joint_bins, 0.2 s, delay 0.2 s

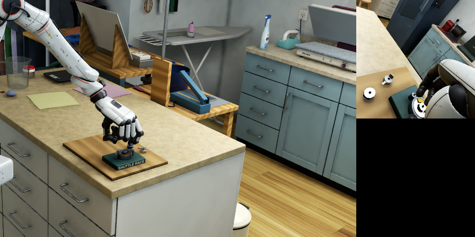R joints 19 21 117 -77 47 101, 548 -296 67, 0 -8 -100, 17 -98 8, 24, tips 23 35 156, 23 99 158, 9 62 105, -14 57 94, -30 56 84. Torso joints 550. Base. Camera -928 -1169 862, 85 38 -36, 44 -89 10

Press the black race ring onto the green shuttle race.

114 139 108 141 144 119 61 128 128 128 128 128 128 128 128 128 128 128 128 128 128 128 128 128 128 128
